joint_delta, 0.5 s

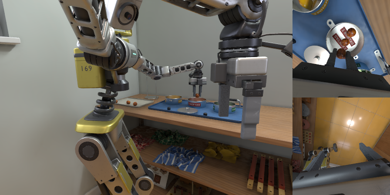R joints -16 117 8 107 112 -74 19, 376 -413 212, 0 0 -100, 0 -100 0, 110. L joints 44 56 -30 75 -118 102 104, 469 460 91, -1 0 -100, 98 18 -1, 28. Torso joints 414. Base. Camera 239 -756 332, -10 97 -20, 99 10 -4

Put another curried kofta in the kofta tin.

R500500500499500500499500 L515473488492483497521499 B500500500
